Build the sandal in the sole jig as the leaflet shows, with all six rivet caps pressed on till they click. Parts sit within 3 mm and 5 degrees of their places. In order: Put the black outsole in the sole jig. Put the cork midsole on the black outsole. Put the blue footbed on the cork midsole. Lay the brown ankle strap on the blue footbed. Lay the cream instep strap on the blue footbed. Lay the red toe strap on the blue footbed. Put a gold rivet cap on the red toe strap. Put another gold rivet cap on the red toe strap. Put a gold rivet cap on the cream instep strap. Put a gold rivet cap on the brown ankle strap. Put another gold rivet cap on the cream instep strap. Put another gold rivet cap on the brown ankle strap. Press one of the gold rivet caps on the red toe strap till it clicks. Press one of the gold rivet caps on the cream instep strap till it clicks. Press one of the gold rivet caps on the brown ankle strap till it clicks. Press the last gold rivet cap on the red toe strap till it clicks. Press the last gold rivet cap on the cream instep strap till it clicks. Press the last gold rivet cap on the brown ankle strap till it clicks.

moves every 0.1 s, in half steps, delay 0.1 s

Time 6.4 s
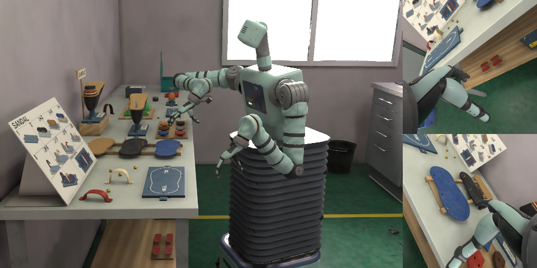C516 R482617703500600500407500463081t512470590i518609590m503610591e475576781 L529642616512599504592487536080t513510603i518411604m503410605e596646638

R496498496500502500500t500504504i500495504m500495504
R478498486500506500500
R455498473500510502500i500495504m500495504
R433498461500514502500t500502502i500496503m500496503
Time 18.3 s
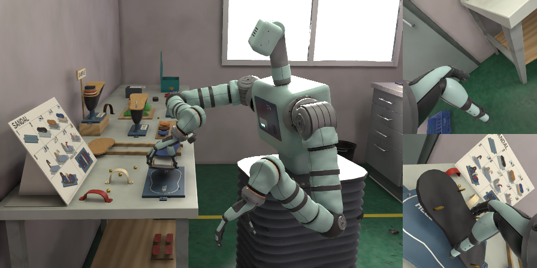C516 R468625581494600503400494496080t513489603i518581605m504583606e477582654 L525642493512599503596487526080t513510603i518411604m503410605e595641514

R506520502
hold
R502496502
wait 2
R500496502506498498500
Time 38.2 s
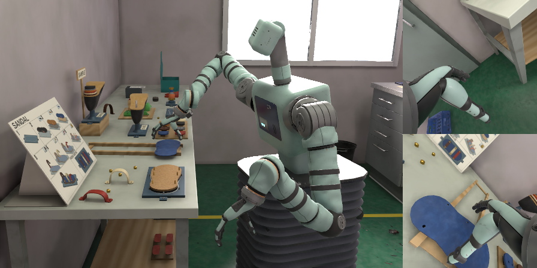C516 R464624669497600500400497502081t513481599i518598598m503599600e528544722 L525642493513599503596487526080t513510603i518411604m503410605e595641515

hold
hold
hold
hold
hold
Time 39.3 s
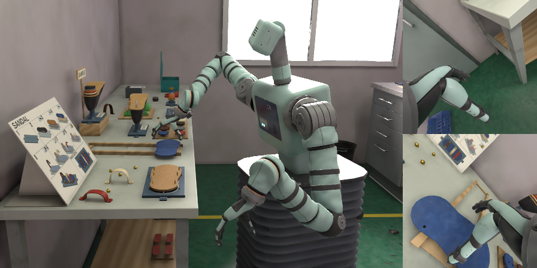C516 R464624669497600500400497502081t513481599i518598598m503599600e527544722 L525642493512599503596487526080t513510603i518411604m503410605e595641515

R502530500502498498500
R500536500
R500534500
R502528500
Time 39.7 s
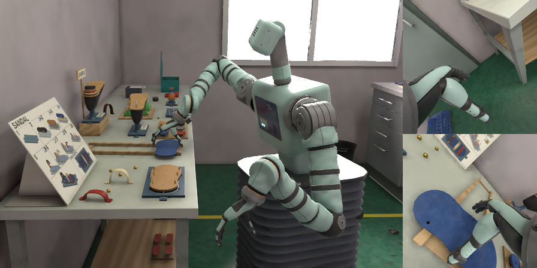C516 R464632669498600500400498501081t513481599i518598598m503599600e524550722 L525642493512599503596487526080t513510603i518411604m503410605e595641515

R504522500
R502512500
R502502500
hold
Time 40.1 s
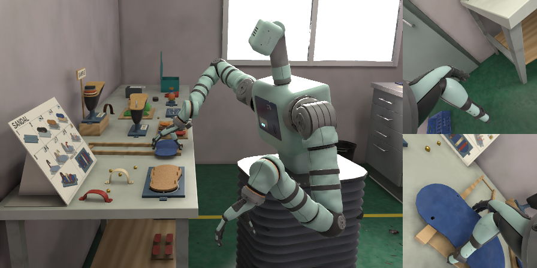C516 R464635669498600500400498501081t513481599i518598598m503599600e522553722 L525642493512599503596487526080t513510603i518411604m503410605e595641515

Rt500503502m500497502
Rt500505503i500498502m500495503
Rm500495503
Rt500504502i500497502m500495503
Rt500508504i500495503m500495503
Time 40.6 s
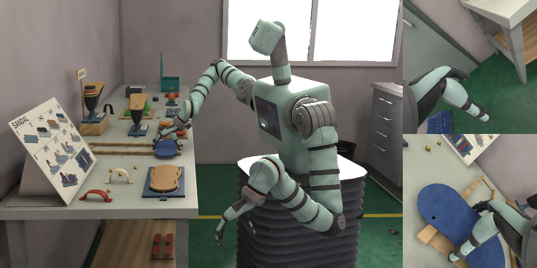C516 R464635669498600500400498501081t513484601i518596600m503595603e522552722 L525642493512599503596487526080t513510603i518411604m503410605e595641515

Rt500503502m500499500
Ri500496503m500500499
Rt500507502i500499500m500496500
R502496500t500509503i500498500m500495501
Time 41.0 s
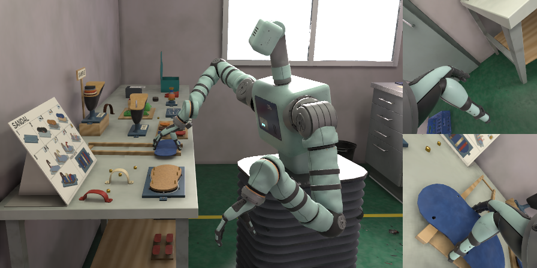C516 R464635669498600500400498501081t512484601i518594602m503594603e523552722 L525642493512599503596487526080t513510603i518411604m503410605e595641515

R502488500
R500476500t500507502
R500458500t500506502
R502446500
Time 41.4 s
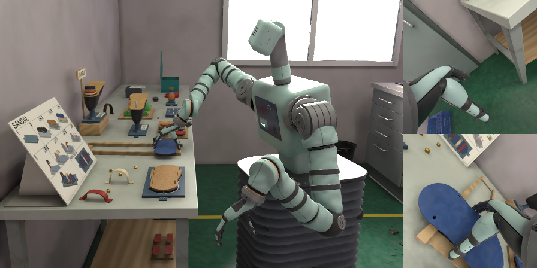C516 R464632669498600501400498501081t513487602i518594601m503594603e524549722 L525642493512599503596487526080t513510603i518411604m503410605e595641515

R504446500
R502454500
R502472500
hold
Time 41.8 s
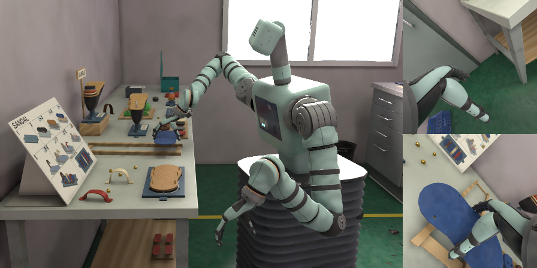C516 R464622669498600500400498501081t513486602i518594601m503593603e528543721 L525642493512599503596487526080t513510603i518411604m503410605e595641515

hold
R502496500
hold
hold
hold
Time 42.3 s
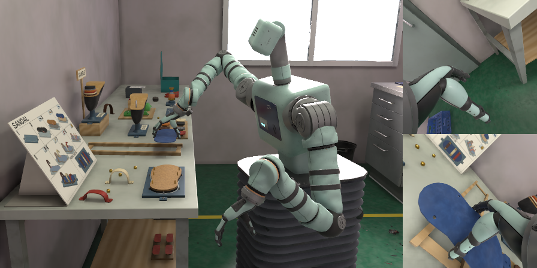C516 R464621669498600500400498501081t513486602i518594601m503593603e528543721 L525642493512599503596487526080t513510603i518411604m503410605e595641515

R502496478
R503496454
R506496430
R508496412
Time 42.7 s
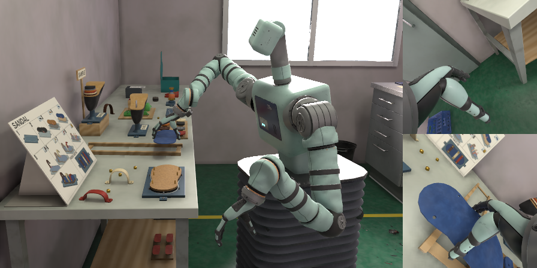C516 R465621657498600501400498501081t513486602i518594601m503593603e521551721 L525642493512599503596487526080t513510603i518411604m503410605e595641515

R510496402502498498500t499505502m500495502e409582466
R510494400
R508494398
R508494398
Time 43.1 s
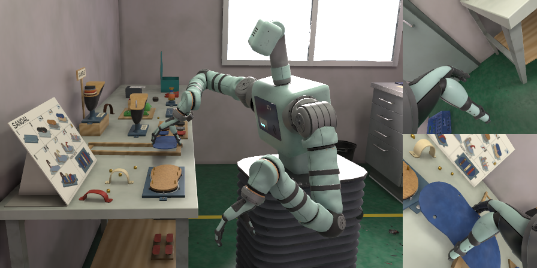C516 R466621638499600501400499500081t513485602i518594601m503593604e501568711 L525642493512599503596487526080t513510603i518411604m503410605e595641514

R510494400500498500500
R510494400
R510494400502498500500
R508496400
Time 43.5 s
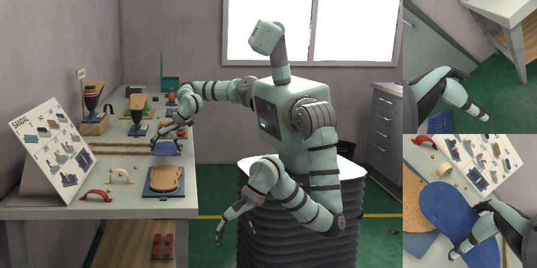C516 R467620615500600502400500499081t513486602i518594601m503593604e484576689 L525642493512599503596487526080t513510603i518411604m503410605e595641514

R510496398500498500500
R510494400500498500500
R510494402
R510496406
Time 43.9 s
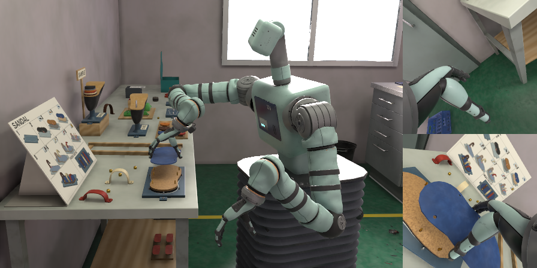C516 R469620590500600503400500498081t513486602i518594601m503593604e476575664 L525642493512599503596487526080t513510603i518411604m503410605e595641514

R508508422500498500500e496518418
R507524444
R503532470
R502532490
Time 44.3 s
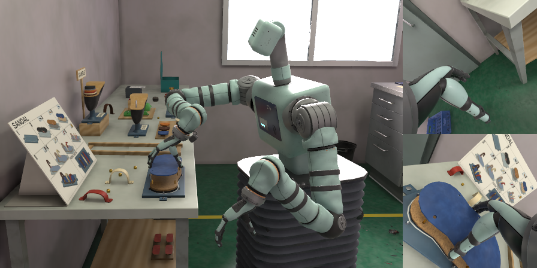C516 R470625579500600504400500498081t513486602i518594601m503593604e476579651 L525642493512599503596487526080t513510603i518411604m503410605e595641514

R502518500
R500504504
hold
hold
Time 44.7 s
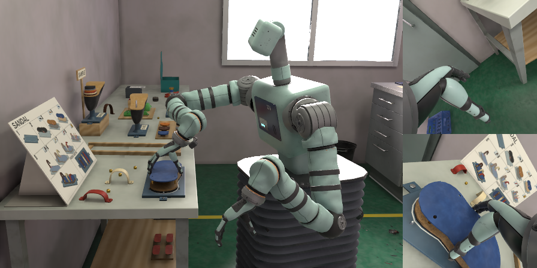C516 R470628579500600504400500498081t513486602i518594601m503593604e477582651 L525642493512599503596487526080t513510603i518411604m503410605e595641514

R502496502
hold
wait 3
R502496504
hold
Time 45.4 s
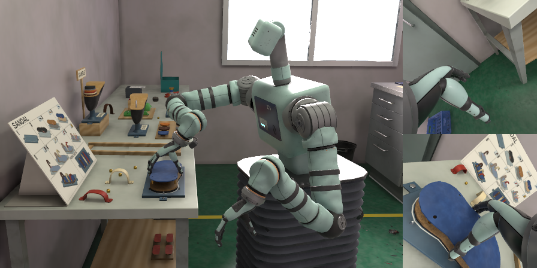C516 R470628579500600503400500498081t513486602i518594601m503593604e477582651 L525642493512599503596487526080t513510603i518411604m503410605e595641514

hold
hold
R500500502504500500500
R500504502506500500500
R502510502504500500500
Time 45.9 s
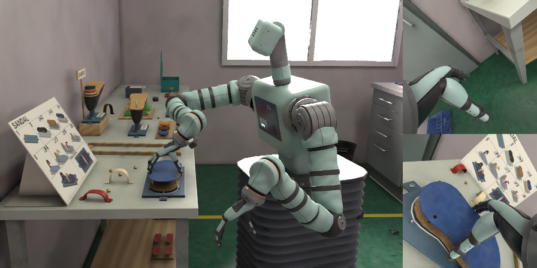C516 R470628579500600505400500498081t513486602i518594601m503593604e477582650 L525642493512599503596487526080t513510603i518411604m503410605e595641514

R502512502502500500500
R502512502
R502512502
R502506502
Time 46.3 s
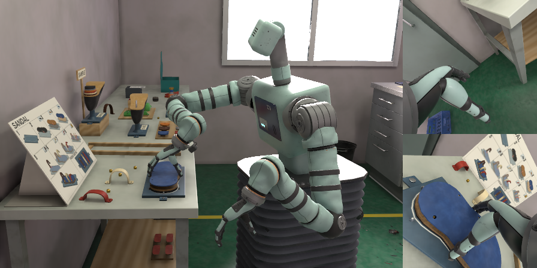C516 R470631579500600507400500498081t513486602i518594601m503594604e477584650 L525642493512599503596487526080t513510603i518411604m503410605e595641514

Rt500504502m500496501
R502498502t500501500i500499500m500499500
Rt500499500i500501500m500501500
Rt500499499i500502499m500501499
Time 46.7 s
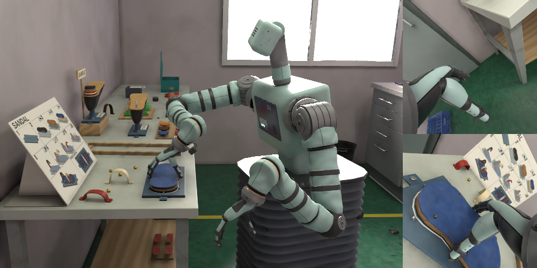C516 R470632579500600507400500498081t513485601i518594601m503594604e477584650 L525642493512599503596487526080t513510603i518411604m503410605e595641514

Rt500497499i500503499m500502499
Rt500497498i500503498m500502498
Rt500495496i500505496m500505496
Rt500496497i500503498m500504497
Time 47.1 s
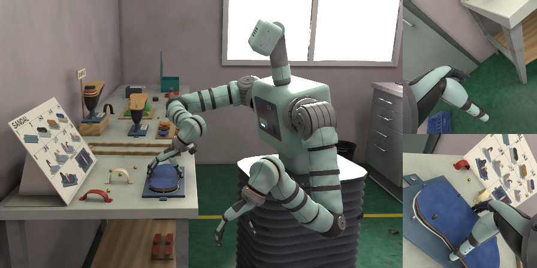C516 R470632579500600507400500498081t513482600i518598599m503597602e477584650 L525642493512599503596487526080t513510603i518411604m503410605e595641514

Rt500498498i500501499m500502498
Ri500499501
Rm500499500
Ri500499501
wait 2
R502476502
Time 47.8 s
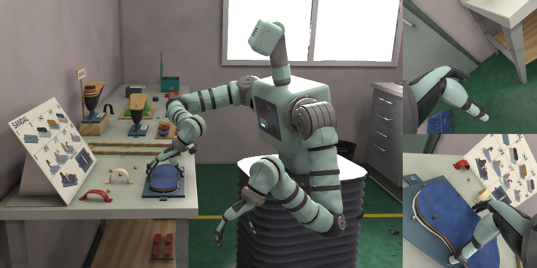C516 R470632579500600507400500498081t513480598i518598599m503599600e477584650 L525642493512599503596487526080t513510603i518411604m503410605e595641514

R502452502
R502436502
R502428502
R500436502e496458498
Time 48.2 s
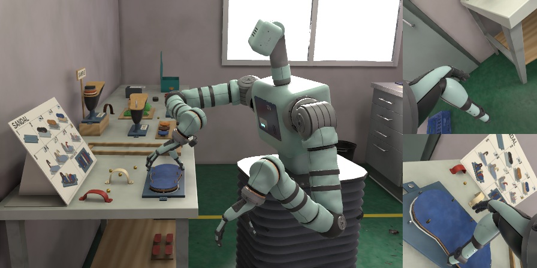C516 R470622579500600507400500498081t513480598i518598599m503599600e475574650 L525642493512599503596487526080t513510603i518411604m503410605e595641514

R502450500e498472496
R502472502
hold
R502496502
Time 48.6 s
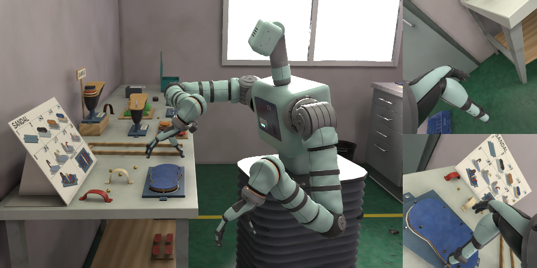C516 R470614579500600507400500498081t513480598i518598599m503599600e475570649 L525642493512599503596487526080t513510603i518411604m503410605e595641514

hold
hold
B499497501
B498491502
B496485503
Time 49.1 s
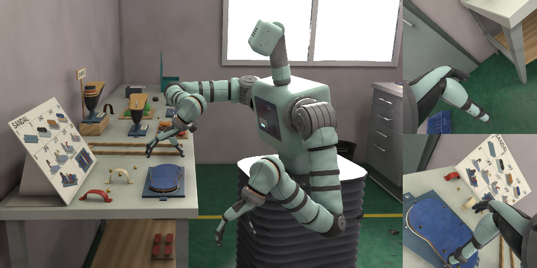C516 R470614579500600507400500497081t513480598i518598599m503599600e475570651 L525642493512599504596487526080t513510603i518411604m503410605e595641516

R500496508 B494479503
B492472504
B491466506
B490461507
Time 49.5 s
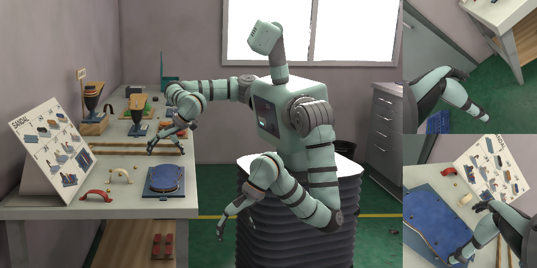C516 R470613591500600507400500496081t513480598i518598599m503599600e474570662 L527642506512599503595487527080t513510603i518411604m503410605e597641528

B489457508
B487452509
B486447509
B485443510
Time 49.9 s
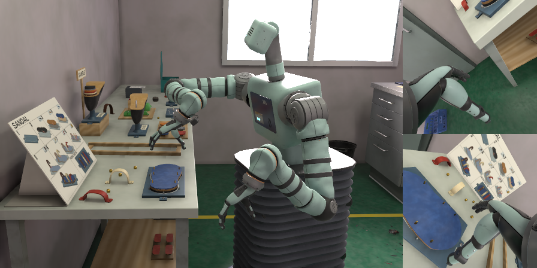C516 R470614606500600507400500494081t513480598i518598599m503599600e473570680 L529642522512599504595487529080t513510603i518411604m503410605e598641550

B484440511
B484437511
B483435511
B483433512
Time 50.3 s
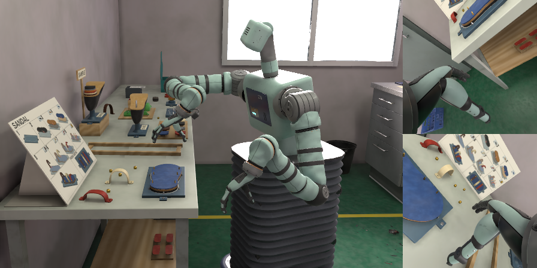C516 R470613631499600507400500490081t513480598i518598599m503599600e470570705 L531642549512599504594487533080t513510603i518411604m503410605e600641579

B482431512
B482430512
B482431512
B482431513
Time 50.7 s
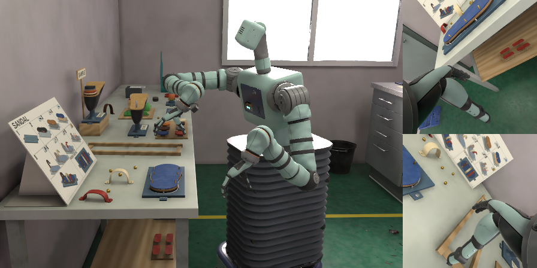C516 R468613662499600507401500486081t513480598i518598599m503599600e465570732 L533642582512599504592487537080t513510603i518411604m503410605e600641611

B482432512
B483434512
B484436511
B484439511
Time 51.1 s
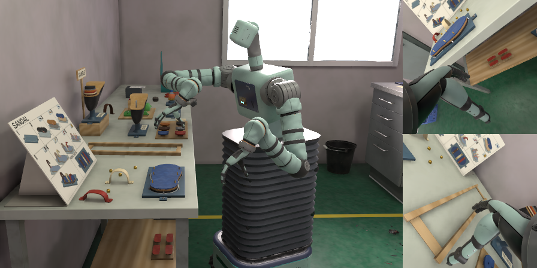C516 R466613684499600507401500483081t513480598i518598599m503599600e460570758 L533642607512599505591487540080t513510603i518411604m503410605e599641642

B485442510
B486446510
B487450509
B488455508
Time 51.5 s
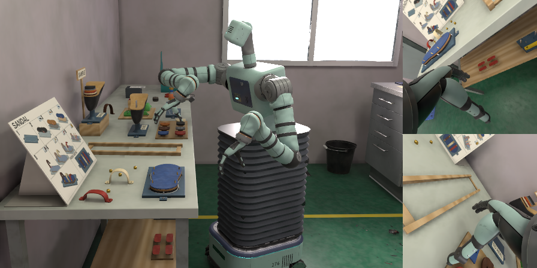C516 R463614707499600507402500480081t513480598i518598599m503599600e455570779 L533642632512599505590487542080t513510603i518411604m503410605e598641668

B489460507
B491465506
B492470505
B494476504
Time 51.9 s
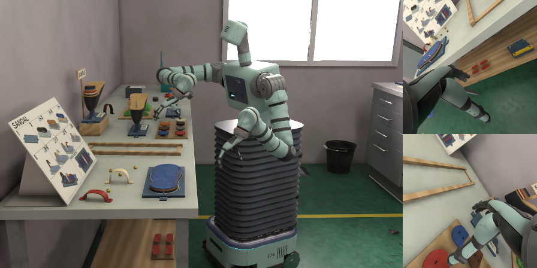C516 R461613722499600507403500478081t513480598i518598599m503599600e452570793 L532642648512599505589487544080t513510603i518411604m503410605e596641684

B495483503
B497489502
hold
hold
